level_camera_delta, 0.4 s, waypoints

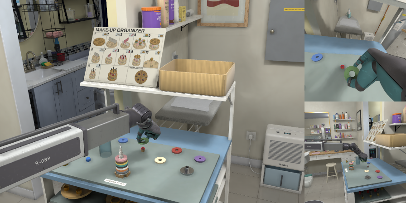R -58 652 1260, -34 90 27, 73 7 68, 18, tips 16 18 122, 16 71 123, 7 32 70, -8 28 64, -17 31 56. Base. Camera 775, -1 35 94, 100 4 0

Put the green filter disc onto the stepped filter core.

R447455433497498504485t502525493i502477494m500500500r500500499l501500501
